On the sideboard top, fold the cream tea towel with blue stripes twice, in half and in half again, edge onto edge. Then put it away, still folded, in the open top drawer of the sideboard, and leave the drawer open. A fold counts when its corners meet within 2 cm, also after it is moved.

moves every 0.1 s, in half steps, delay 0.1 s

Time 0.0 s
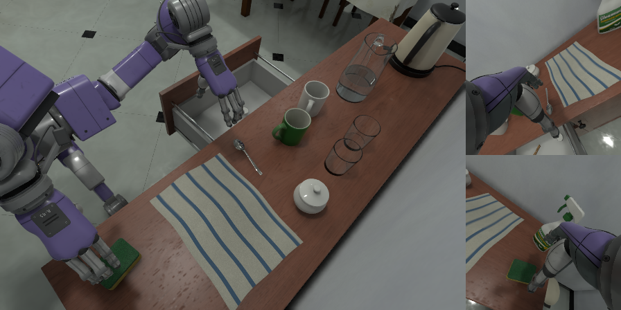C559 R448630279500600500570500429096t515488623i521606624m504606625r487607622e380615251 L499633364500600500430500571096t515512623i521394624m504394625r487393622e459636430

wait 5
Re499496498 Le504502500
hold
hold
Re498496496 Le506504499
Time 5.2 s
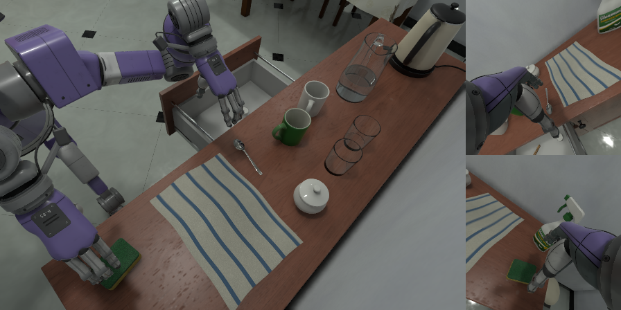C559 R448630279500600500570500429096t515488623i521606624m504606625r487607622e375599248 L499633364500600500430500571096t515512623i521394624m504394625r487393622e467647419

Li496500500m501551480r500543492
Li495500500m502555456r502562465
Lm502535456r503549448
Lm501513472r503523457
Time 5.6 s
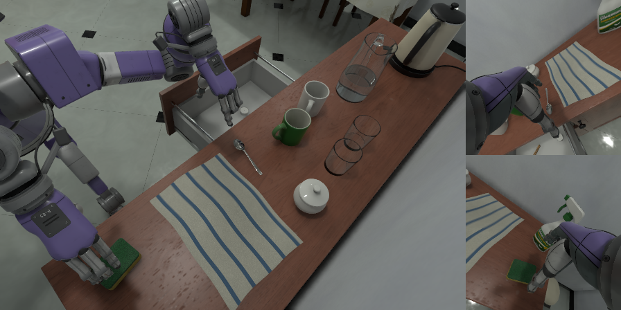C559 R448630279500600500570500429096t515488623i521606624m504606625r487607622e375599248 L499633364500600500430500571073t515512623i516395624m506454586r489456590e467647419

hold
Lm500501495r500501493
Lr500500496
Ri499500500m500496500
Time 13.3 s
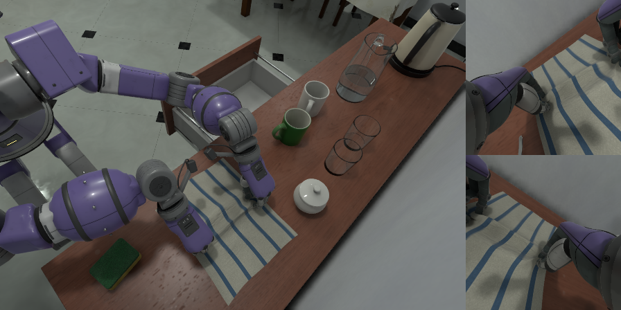C559 R494672292504600502566499425000t515535624i517549625m506544568r490540560e406621278 L526672320498600497434501575003t515462625i516432626m506456574r490460566e474653397

Rm500500497
Rt501513496i502488495m500500497r500501497 Lt500493500
Ri502487495m500500497 Lt500494499
Rr500501498 Lt500494499
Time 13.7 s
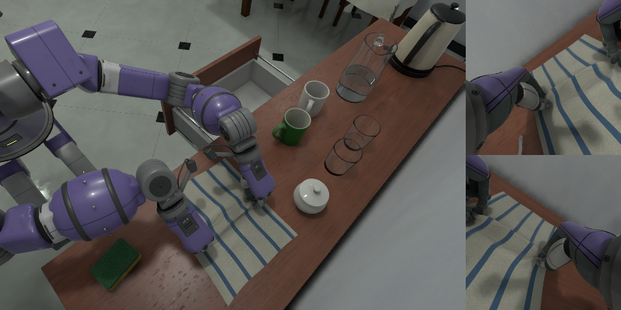C559 R494672292503600502566499425000t516535624i518550625m506544565r490541557e406621278 L526672320498600497434501575000t515457625i515432626m506456574r490460566e474653397

Rm500501498 Lt500493498i500508499m500500499
Rr500501499 Lt501491497i501512498m500500497r500500497
Rr500501499 Lt501489495i502515496
Rt500514496 Lt501489496i502513496m500500497r500500497
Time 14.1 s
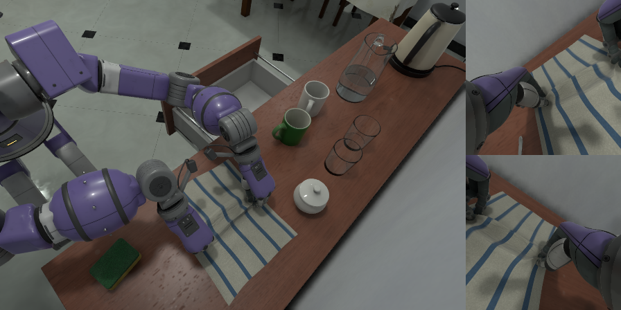C559 R494672292503600502566499425000t516535624i518549625m506545563r490543556e406620278 L526672320498600497434501575000t516452624i516437625m506456572r490460564e474653397

Lm500500497r500500497
Lm500500497r500500497
R500506500 L500504500m500500497r500500497
R501486497495500498500 L501486497496500497500t500490496m500500497r500500497
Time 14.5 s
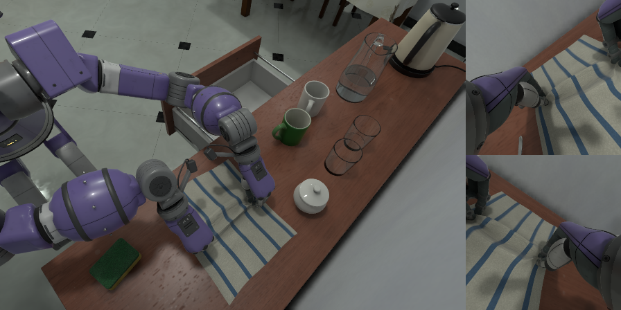C559 R494672292503600502566499425000t516535625i518549625m506545563r490543555e406620278 L526672320498600497434501575000t516452624i516436625m506456569r490460560e474653397

R502460495489500492500 L502462495492500493500m500500497
R502440492487500489500t501514496 L503442494490500490500m500500497r500499497
R504434491486500487500 L504434491487500489500m500500497
R509436484486500487500 L508438485487498489500m500500497
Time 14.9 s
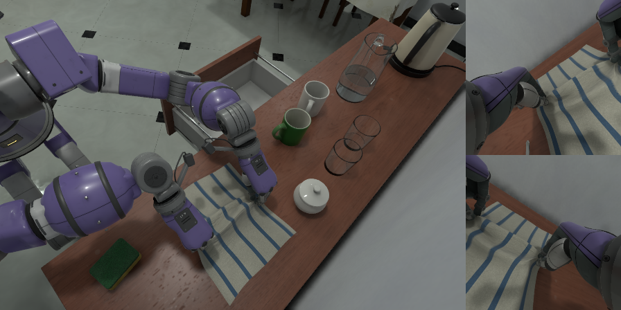C559 R494661290510599493565488425000t515535625i518549625m506545563r490543555e405614277 L527662318505599490434511575000t516452624i516436625m506456565r490459557e474651398

R514440475484500488500i502486494 L513440477487498489500m500499498r500499499
R519438463483500486500 L516440466486498487500
R522440456483498484500 L519444460485498485500m500499499r500498499
R527442449483498484500 L521446455485498485500
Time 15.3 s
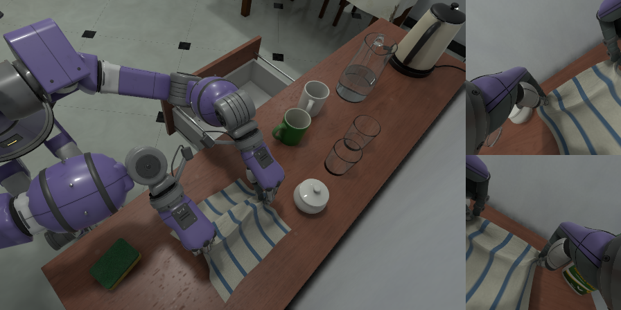C559 R499648282520596482564473428000t515536625i517550625m506545563r490543555e404608276 L530649312514597480435524572000t516452624i516436625m506455563r490457556e476649392

R530448445483500484500 L522450452485500485500
R531448444483500484500 L525450450483500486500
R530448445483500484500 L525450450483498486500
R526454452483500486500 L522456456486498487500
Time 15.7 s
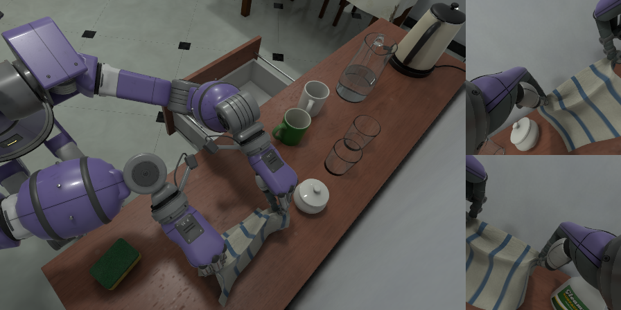C559 R505637271530591471560458432000t515536625i517550625m506545563r490543555e403605277 L536638301523593470437538568000t516451624i516436625m506455563r490456556e478648383

R523460458484500488500 L519462463489498488500
R514476472 L512476475491500491500
L504490491495500496500
hold
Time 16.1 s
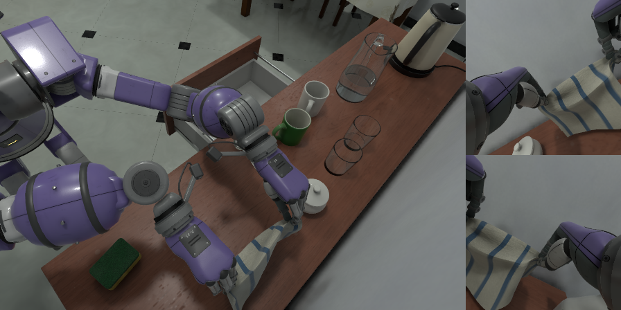C559 R509631264535587465558450435000t515536625i517550625m506545563r490543555e404605278 L538633295529589465439545565000t516451624i516436625m506455563r490456556e479647378

R501500502499500498500
R500500500
hold
hold
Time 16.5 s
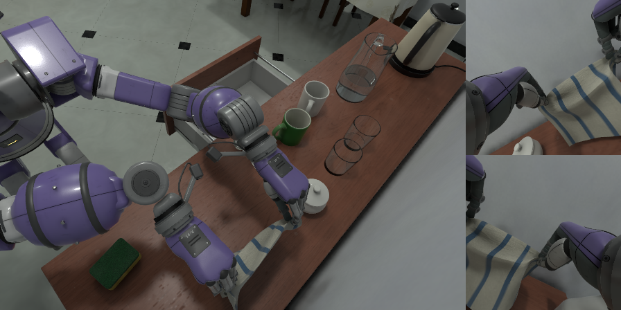C559 R509631264536586464558450436000t515536625i517550625m506545563r490543555e403605278 L538633296529589465439546565000t516451624i516436625m506455563r490456556e479647378

hold
hold
hold
hold
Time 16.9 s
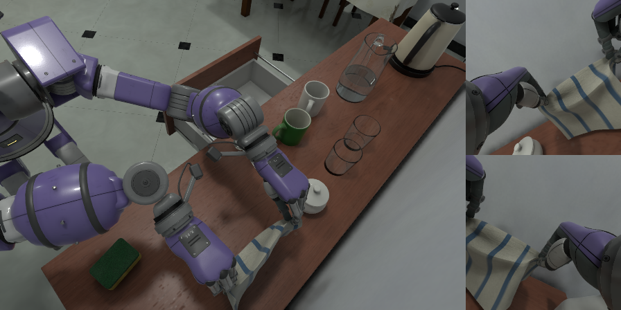C559 R509631264536586464558450436000t515536625i517550625m506545563r490543555e403605278 L538633296529589465439546565000t516451624i516436625m506455563r490456556e479647378

hold
hold
hold
hold
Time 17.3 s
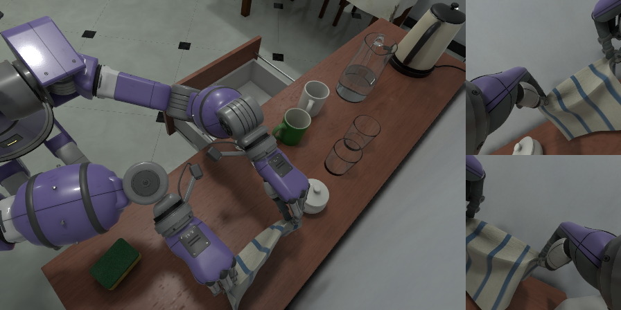C559 R509631264536586464558450436000t515536625i517550625m506545563r490543555e403605278 L538633296529589465439546565000t516451624i516436625m506455563r490456556e479647378

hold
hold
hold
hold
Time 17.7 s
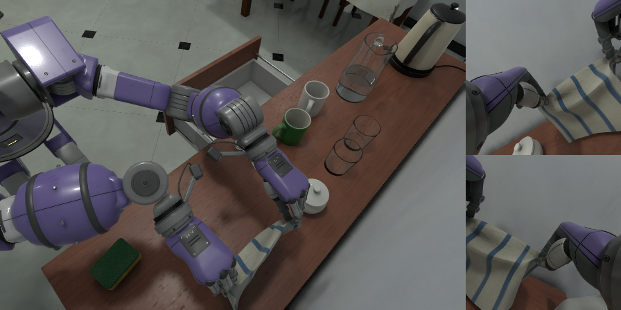C559 R509631264536586464558450436000t515536625i517550625m506545563r490543555e403605278 L538633296529589465439546565000t516451624i516436625m506455563r490456556e479647378

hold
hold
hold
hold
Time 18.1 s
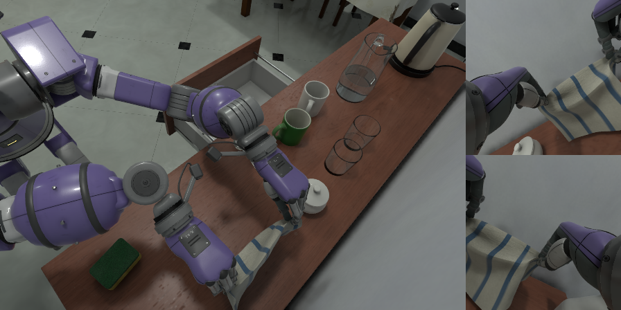C559 R509631264536586464558450436000t515536625i517550625m506545563r490543555e403605278 L538633296529589465439546565000t516451624i516436625m506455563r490456556e479647378

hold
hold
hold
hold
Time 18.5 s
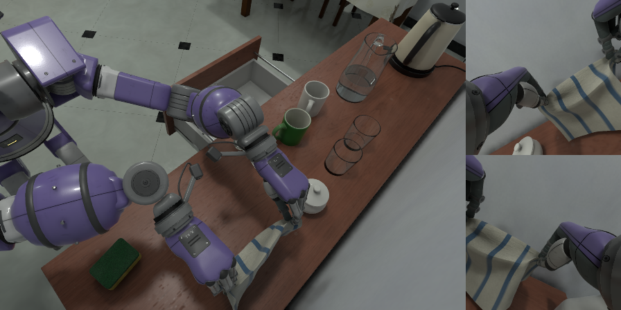C559 R509631264536586464558450436000t515536625i517550625m506545563r490543555e403605278 L538633296529589465439546565000t516451624i516436625m506455563r490456556e479647378

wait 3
R498502501 L500502500
R495516507 L494516506
R487528514e495518482 L485528515
R474530528501500502500e489524472 L475530529501500502500
R465522540 L465522541
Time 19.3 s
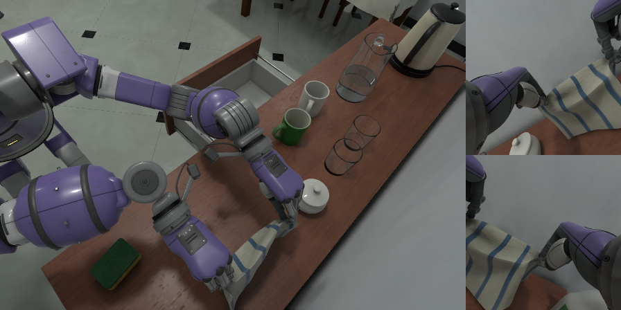C559 R506636268535587464558450436000t515536625i517550625m506545563r490543555e403608274 L535637299529589465439545565000t516451624i516436625m506455563r490456556e477650384

R458516545501500502500 L458516545503500501500
R458516548 L457516546504500503500
R457516546504500503500 L457516546
R456516549 L456514549502500504500e485496569
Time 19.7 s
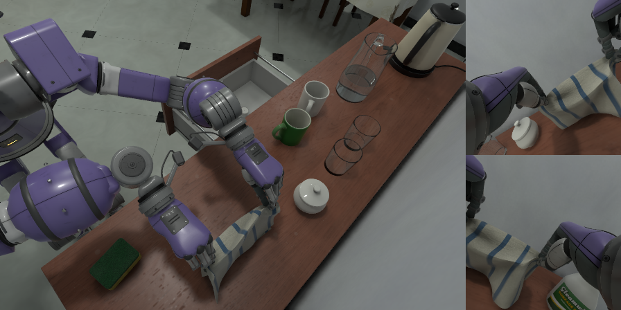C559 R497639277535587465558451435000t515536625i517550625m506545563r490543555e400607271 L526641308528590466439544566000t516451624i516436625m506455563r490456556e474652396

R457516546502500504500 L458516548503500505500
R459520547502500504500 L459520547505500504500
R458526545505500504500 L459526547505502504500
R460534544505500504500 L460532544506502506500
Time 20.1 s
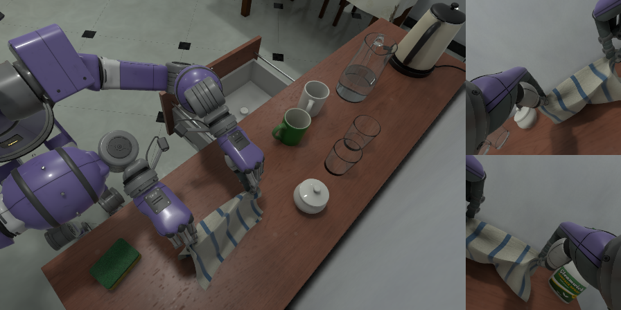C559 R487644288533589468559454434000t515536625i517550625m506545563r490543555e399607269 L516646319526591468438540567000t516451624i516436625m506455563r490456556e470651411

R463544541506500506500 L463542541507500508500
R465552540506500506500 L465550540508500507500
R468554538506500506500 L468554538508500507500
R467556536507500508500 L468554538509500509500
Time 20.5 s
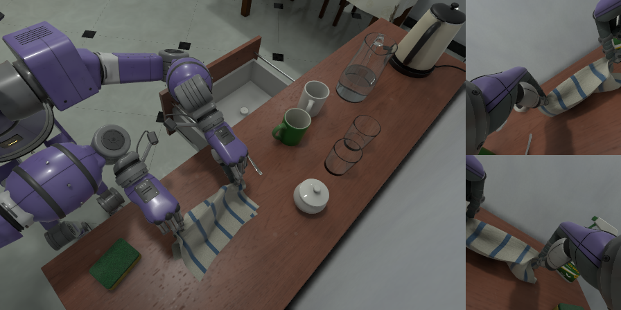C559 R480653295531590470561458433000t515536625i517550625m506545563r490543555e401611270 L510655327522594473436535569000t516451624i516436625m506455563r490456556e463651421

R469554535507500508500 L469552535509500509500
R470548532506500506500 L470546532508500507500
R473538530505500504500 L473540530508500507500
R473534530506500506500 L473534530508500507500
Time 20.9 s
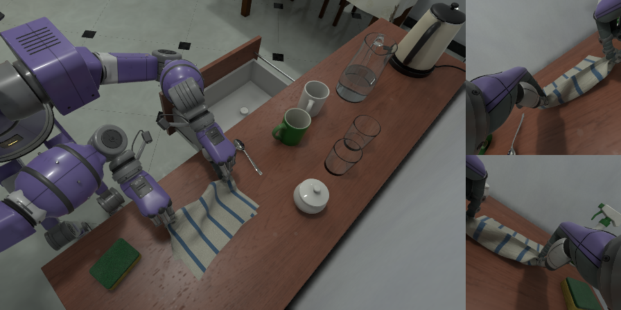C559 R474663303527593474562463431000t515536625i517550625m506545563r490543555e402616271 L503665334517596478435527571000t516452624i516436625m506455563r490456556e456657426

R474532528506500506500e505524504 L474530528508500507500
R477528524505500504500e505524504 L476528527507500505500
R486518517 L484518517
hold
